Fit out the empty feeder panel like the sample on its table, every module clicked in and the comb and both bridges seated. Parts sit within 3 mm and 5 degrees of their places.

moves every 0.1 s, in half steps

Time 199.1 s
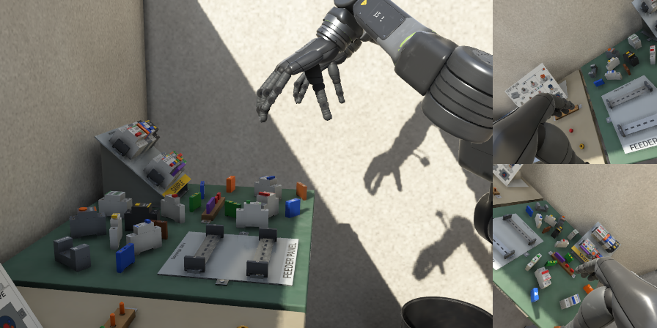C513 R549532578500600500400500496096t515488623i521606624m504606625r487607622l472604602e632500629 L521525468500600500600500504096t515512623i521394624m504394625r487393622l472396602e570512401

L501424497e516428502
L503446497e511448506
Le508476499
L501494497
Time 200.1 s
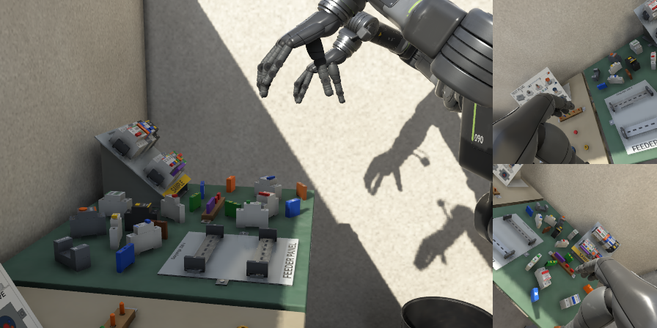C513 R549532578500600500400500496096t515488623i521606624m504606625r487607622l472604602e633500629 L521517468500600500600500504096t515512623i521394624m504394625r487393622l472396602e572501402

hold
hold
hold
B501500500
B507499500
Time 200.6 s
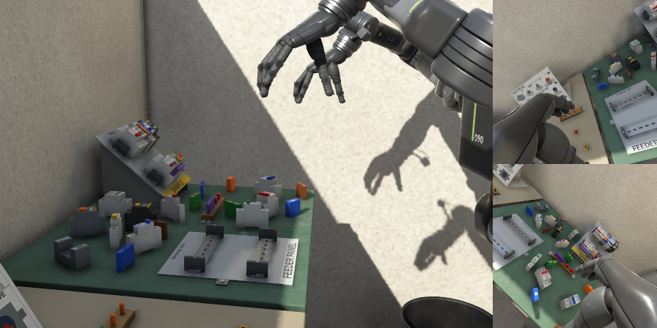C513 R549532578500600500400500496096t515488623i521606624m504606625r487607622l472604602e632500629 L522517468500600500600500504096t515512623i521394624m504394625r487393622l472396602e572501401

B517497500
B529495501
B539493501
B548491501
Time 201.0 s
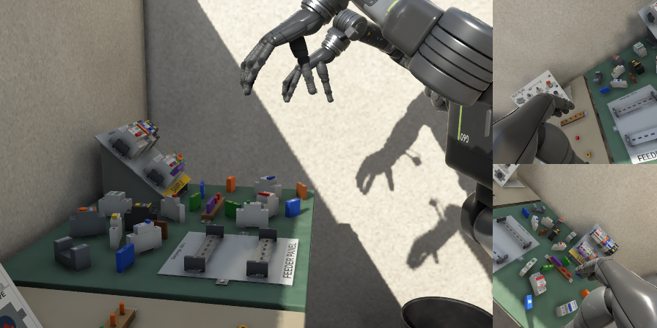C513 R539531579500600500400500496096t515488623i521606624m504606625r487607622l472604602e621500630 L511516469500600500600500504096t515512623i521394624m504394625r487393622l472396602e561501403

B554490501
B557490501
B559490501
B557490501
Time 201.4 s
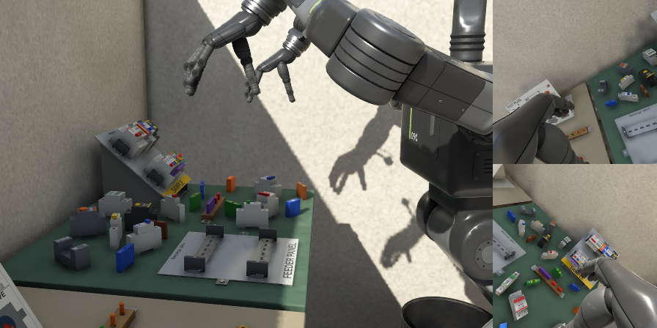C513 R513532582500600500400500496096t515488623i521606624m504606625r487607622l472604602e596500634 L485517473500600500600500504096t515512623i521394624m504394625r487393622l472396602e536501406

B553490501
B547491501
B540493501
B531495501
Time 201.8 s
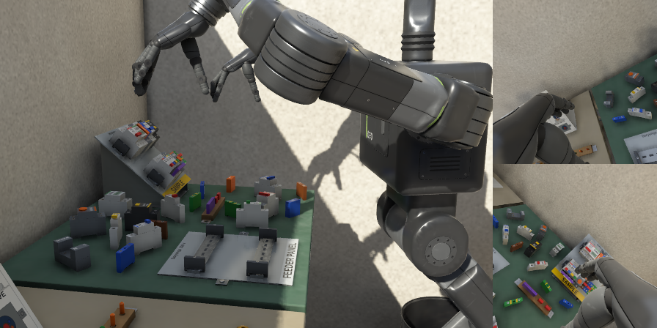C513 R490532585500600500400500496096t515488623i521606624m504606625r487607622l472604602e574500637 L463517475500600500600500504096t515512623i521394624m504394625r487393622l472396602e515501409

B520497500
hold
hold
hold
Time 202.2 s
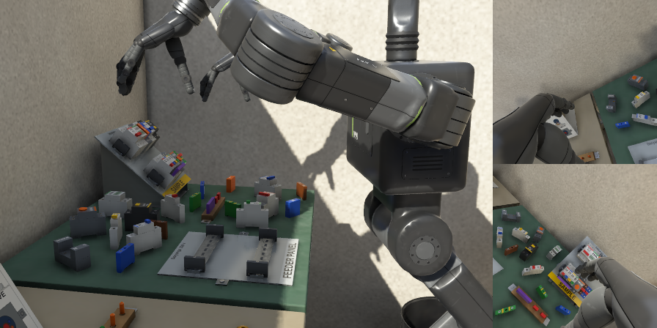C513 R486532585500600500400500496096t515488623i521606624m504606625r487607622l472604602e569501637 L459517475500600500600500504096t515512623i521394624m504394625r487393622l472396602e510501409

hold
hold
hold
hold
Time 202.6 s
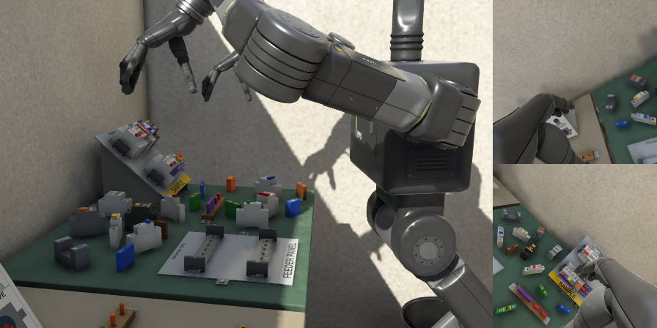C513 R486532585500600500400500496096t515488623i521606624m504606625r487607622l472604602e569500637 L459517476500600500600500504096t515512623i521394624m504394625r487393622l472396602e510501410

hold
hold
hold
hold
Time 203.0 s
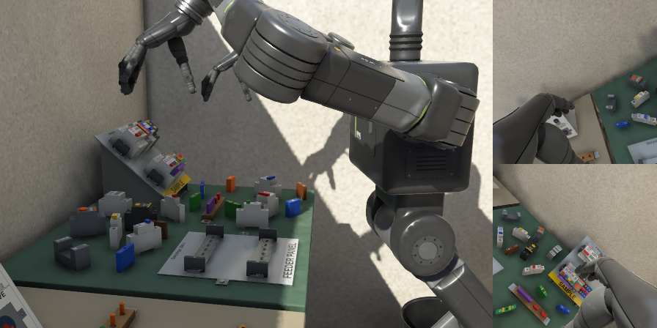C513 R486532585500600500400500496096t515488623i521606624m504606625r487607622l472604602e569500637 L459517476500600500600500504096t515512623i521394624m504394625r487393622l472396602e510501409

Rm500499500
Ri498500500m500488501r500494501l500499500
Ri496500500m500457488r500467498l502482507
Ri495500500m502442464r502439474l505451500
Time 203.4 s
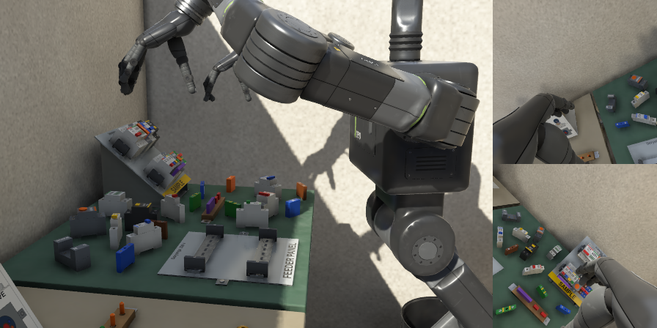C513 R486532585500600500400500496087t515488623i518605624m504575620r487583622l473593607e569500637 L459517476500600500600500504096t515512623i521394624m504394625r487393622l472396602e510501410

Rm502457455r502446453l507438474
Ri498500500m502481466r504471452l505458454
Rr502493474
Rm500498493r500499492l501500481
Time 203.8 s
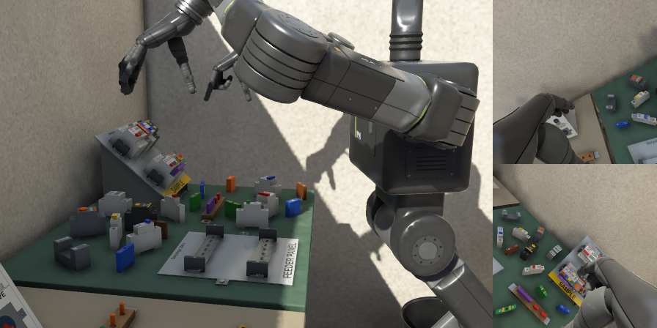C513 R486532585500600500400500496071t515488623i515605624m506543578r490540571l478539565e569500637 L459517476500600500600500504096t515512623i521394624m504394625r487393622l472396602e510501409

Rm500500496r500500495l501501493
hold
R500498496497502499500r500501497
R501500491491504499500
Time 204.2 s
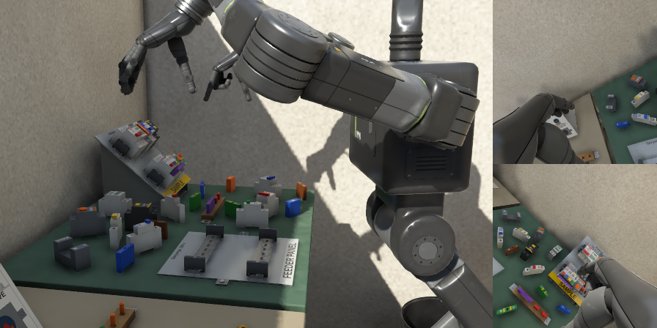C513 R486532585501600499400501497072t515488623i515606624m506543575r490540567l479540560e569500637 L459517476500600500600500504096t515512623i521394624m504394625r487393622l472396602e510501409

R500502485485506500500r500500499l500499500e503508503
R501504478478508499500e505508502
R501502471472510496500e505504502
R499502466465514495500e504510505
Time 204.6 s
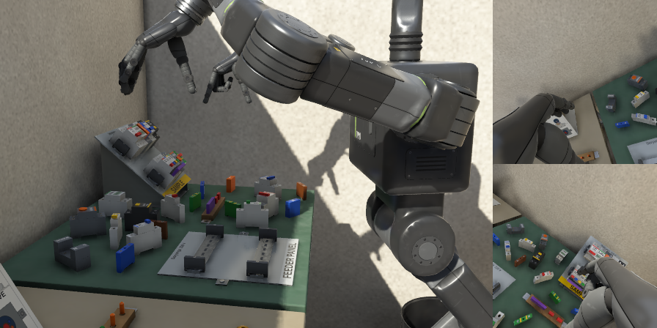C513 R486533580501598481400502503072t515488623i515606624m506543575r490540566l479539560e569501638 L459517476500600500600500504096t515512623i521394624m504394625r487393622l472396602e510501410

R497502462458518494500e505516507
R497500458451520492500e505520507
R498494453443522489500e505524507
R497490451438526487500e507522506
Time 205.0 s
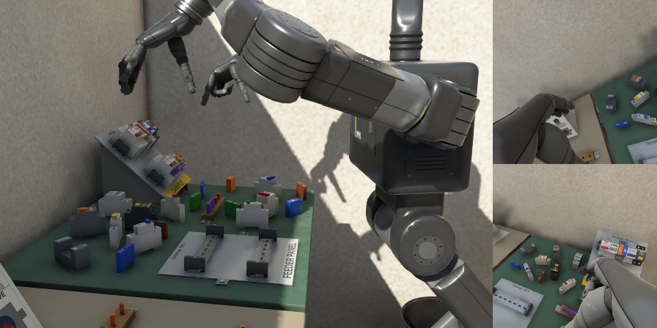C513 R485532570502584446402512516072t515488623i515606624m506543575r490540566l479539560e570505639 L459517476500600500600500504096t515512623i521394624m504394625r487393622l472396602e510501409

R493484449432528483500e502526506
R490476450426530479500e502526506
R487472453421532473500e500526504
R483466459417534468500e501530506
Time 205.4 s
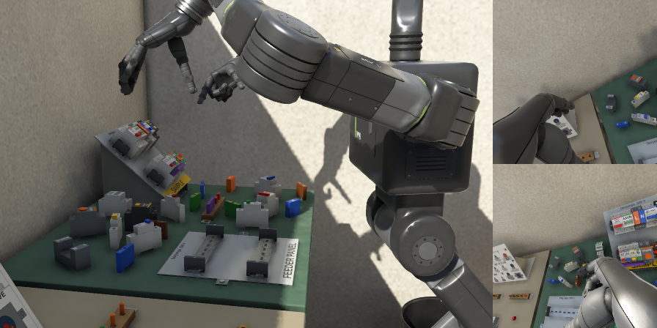C513 R482526559496544410411540523072t515488623i515606624m506543575r490540566l479539560e571510640 L459517476500600500600500504096t515512623i521394624m504394625r487393622l472396602e510501409

R479460466412536461500
R474458474406536457500
R468458485404534452500e493530503
R462462497400534444500e488534503
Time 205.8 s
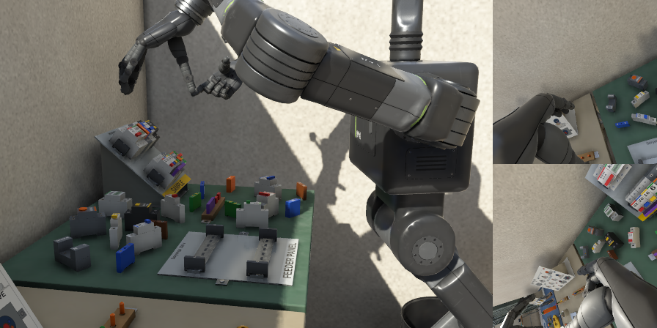C513 R475515554475482405435576503072t515488623i515606624m506543575r490540566l479539560e570516640 L459517476500600500600500504096t515512623i521394624m504394625r487393622l472396602e510501409

R457468507396532440500e488532503
R453478518393532437500e488528503
R450492526393530432500e485528500
R448508531392528429500
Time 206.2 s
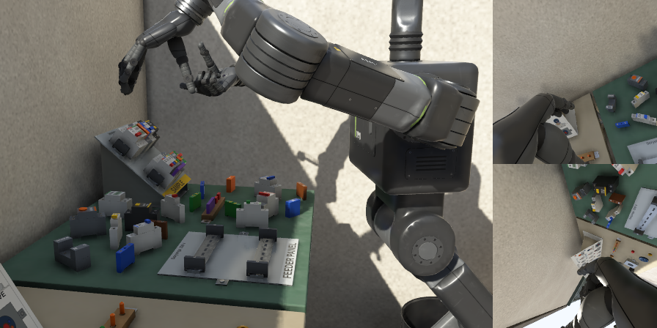C513 R464510561438443447469580449072t515488623i515606624m506543575r490540566l479539560e567522641 L459517476500600500600500504096t515512623i521394624m504394625r487393622l472396602e510501409

R449526533391526427500
R451542532391526427500e475524498 Le501500502
R454558530393528428500e471518497
R461570525393528428500e470514495
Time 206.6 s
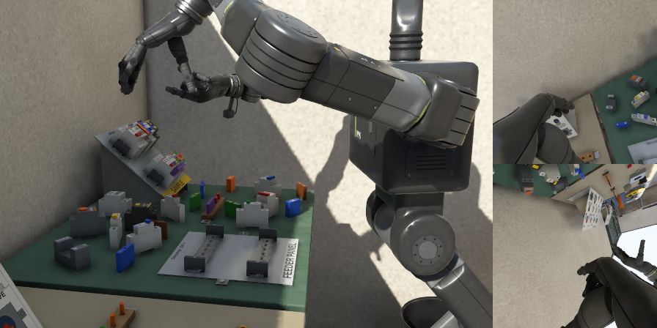C513 R452521570406466503486531406072t515488623i515606624m506543575r490540566l479539560e562527640 L459517476500600500600500504096t515512623i521394624m504394625r487393622l472396602e510501409

R469590520395528427500e469514494
R478596516399532430500e472514495
R488602512402536433500e469510494
R498600505408538437500e468508492
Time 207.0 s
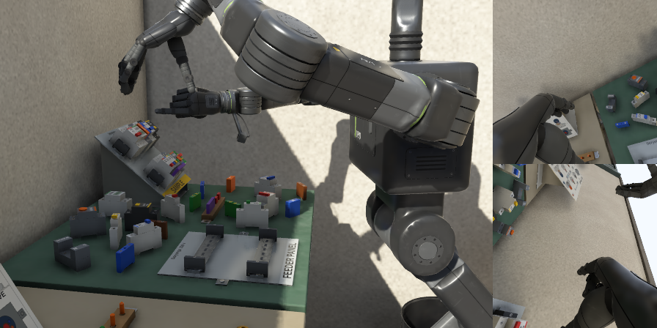C513 R448545575408528529463472411072t515488623i515606624m506543575r490540566l479539560e555530639 L459517476500600500600500504096t515512623i521394624m504394625r487393622l472396602e510501410

R507596501414542441500e468506492
R514592498422544444500e465500489
R521584498428548448500e465496489
R526574495434552452500e465494489
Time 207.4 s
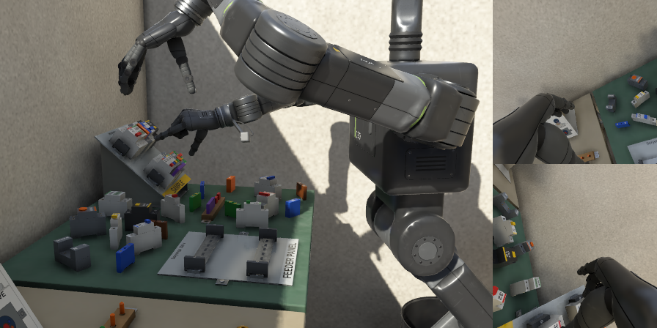C513 R452566575439576525424455453072t515488623i515606624m506543575r490540566l479539560e548531637 L459517476500600500600500504096t515512623i521394624m504394625r487393622l472396602e510502410

R531568496440552456500e466494486
R534560499449554461500e469494487
R538552501457554466500e471490488
R538544503465554469500e471488488
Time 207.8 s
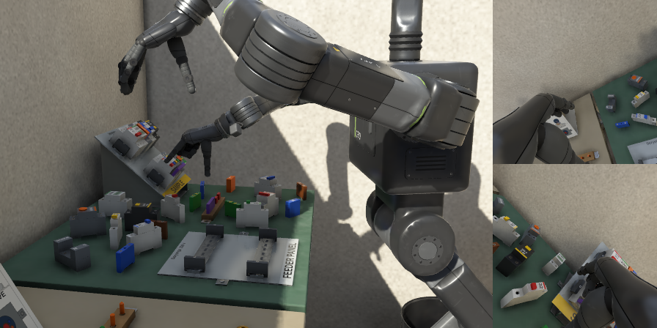C513 R460579574470595511405470502072t515488623i515606624m506543575r490540566l479539560e542529634 L459517476500600500600500504096t515512623i521394624m504394625r487393622l472396602e510501410

R537536506471552473500e474484489
R537530506476550475500e473484488
R536524509482548479500e476486489
R535520511488544481500e477486488
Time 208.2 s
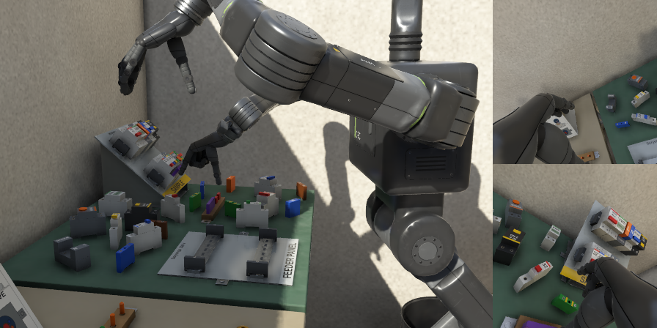C513 R468586576489599502409489539072t515488623i515606624m506543575r490540566l479539560e537526632 L459517476500600500600500504096t515512623i521394624m504394625r487393622l472396602e510502410

R533514512492540486500e483488492
R531508511495536489500e486492493
R526506511496530491500e488492492
R523506508499526492500e486490493
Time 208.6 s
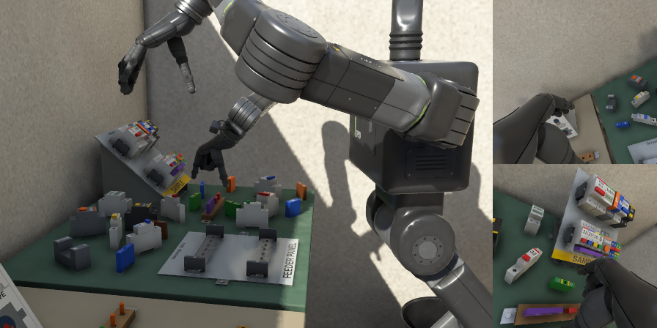C513 R474589579497600500421498561072t515488623i515606624m506543575r490540566l479539560e534524631 L459517476500600500600500504096t515512623i521394624m504394625r487393622l472396602e510501410

R518502507499520494500e488488492
R515498505500516496500
R510498504501510497500
hold
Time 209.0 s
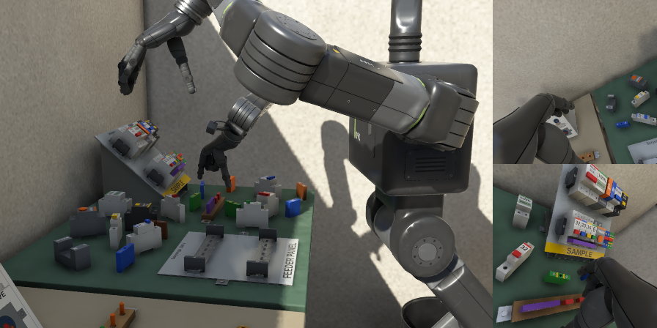C513 R477589580500600500427500569072t515488623i515606624m506543575r490540566l479539560e533522630 L459517476500600500600500504096t515512623i521394624m504394625r487393622l472396602e510502410

R504498498500502500500
hold
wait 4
R504494498
hold
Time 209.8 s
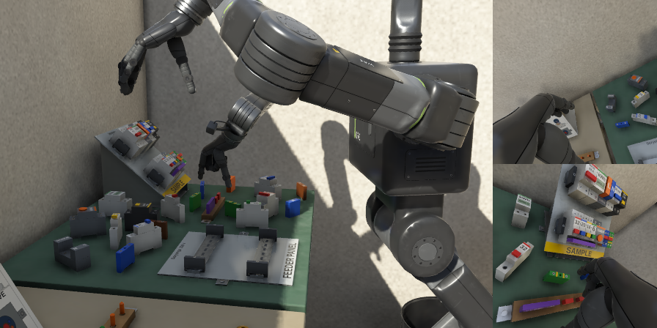C513 R477589580500600500428500569072t515488623i515606624m506543575r490540566l479539560e532522630 L459517476500600500600500504096t515512623i521394624m504394625r487393622l472396602e510502410

hold
hold
R501472497t500504501i500496501
R500446496t500510501i500491501
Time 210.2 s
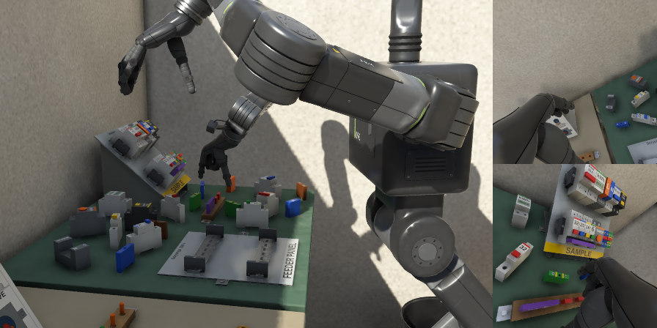C513 R477587580500600500428500569070t515489623i515604624m506543575r490540566l479539560e533522630 L459517476500600500600500504096t515512623i521394624m504394625r487393622l472396602e510502410

R492428492t500511501i500489501
R480428483t500513500i500487500
R450444465t500506500i500498500e454470468
R424470448t500514501i500485501m500500498r500500499l500500499e427474446
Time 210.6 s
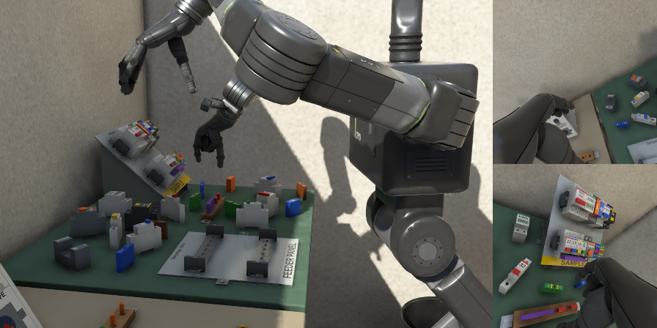C513 R472574576500600500428500569049t515503624i515590625m506543575r490540566l479539560e529517627 L459516476500600500600500504096t515512623i521394624m504394625r487393622l472396602e510502410

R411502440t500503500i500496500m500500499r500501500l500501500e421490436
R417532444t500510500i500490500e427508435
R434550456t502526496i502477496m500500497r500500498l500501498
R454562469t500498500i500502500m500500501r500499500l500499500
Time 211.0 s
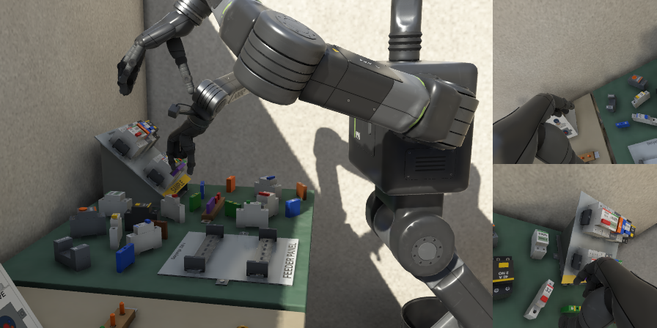C513 R454579565501600500428500569027t516518624i516576625m506544573r490541566l479540559e514517614 L458517475500600500600500504096t515512623i521394624m504394625r487393622l472396602e510502410

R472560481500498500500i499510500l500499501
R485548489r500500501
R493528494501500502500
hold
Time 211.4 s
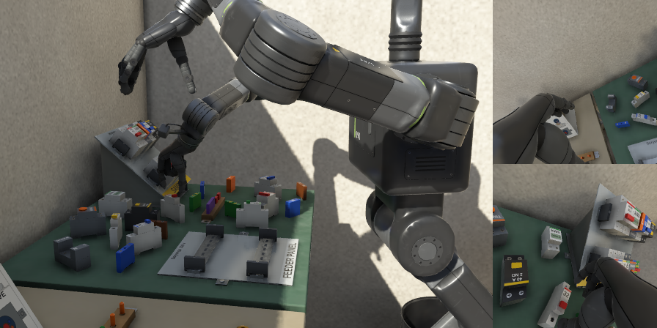C513 R450589563501600500427500569041t515508625i515585625m506543574r490540566l478539560e510522610 L459517476500600500600500504096t515512623i521394624m504394625r487393622l472396602e510501410

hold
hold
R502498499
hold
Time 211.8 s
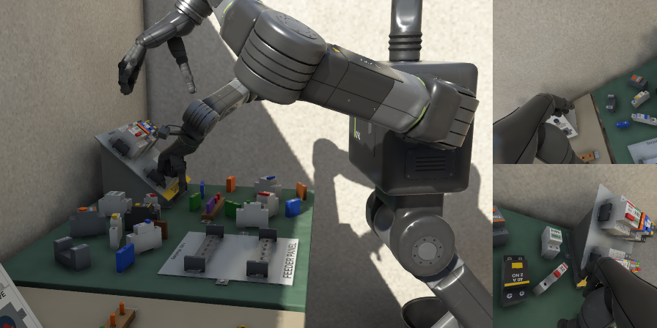C513 R450589563500600500428500569042t515507625i515586625m506543574r490540566l478539560e510522610 L459517475500600500600500504096t515512623i521394624m504394625r487393622l472396602e510501410

hold
R473488503500516500500
R444480506500530500500e472490460
R435488506498534501500
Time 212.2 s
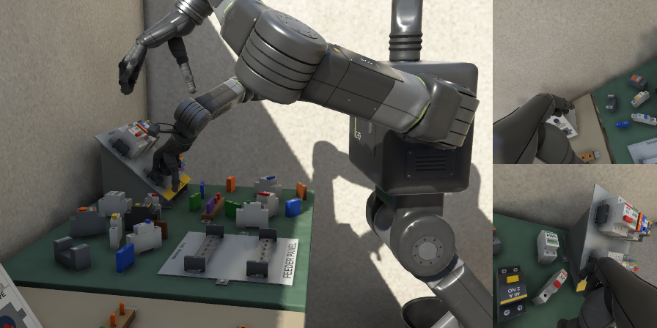C513 R444588563500600500435500576042t515507625i515586625m506543575r490540566l478539560e507522606 L459517476500600500600500504096t515512623i521394624m504394625r487393622l472396602e510501410

R443502505500530500500
R467508503500520500500
hold
hold
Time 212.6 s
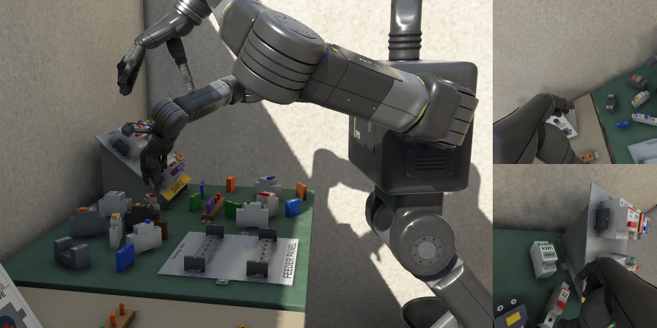C513 R436589564501600500447501585042t515507625i515586625m506543575r490540566l478539560e503523599 L459517475500600500600500504096t515512623i521394624m504394625r487393622l472396602e510501409

hold
hold
hold
hold
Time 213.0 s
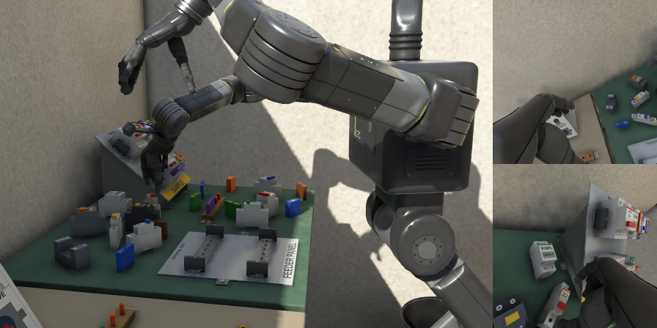C513 R436589564500600500447500585042t515507625i515586625m506543575r490540566l478539560e503523599 L459517475500600500600500504096t515512623i521394624m504394625r487393622l472396602e510501409

R500498500
hold
hold
R502498499
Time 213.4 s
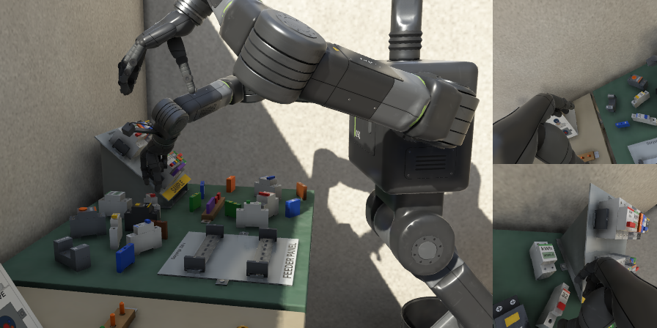C513 R436589564500600500447500585042t515507625i515586625m506543575r490540566l478539560e503523599 L459517475500600500600500504096t515512623i521394624m504394625r487393622l472396602e510501409

hold
hold
hold
hold
R501514497500504500500t500501500i500497500
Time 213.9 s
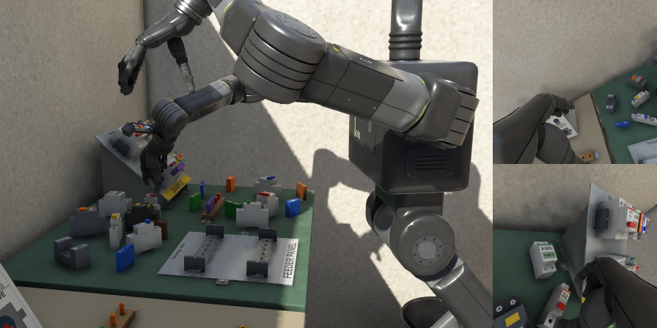C513 R436589564500600500447500585042t515507625i515586625m506543575r490540566l478539560e503523599 L459517475500600500600500504096t515512623i521394624m504394625r487393622l472396602e510501409

R500528496501506502500t500504500i500494500
R500532496
R501524497500502500500i500495500
R502516499t500503500i500495500
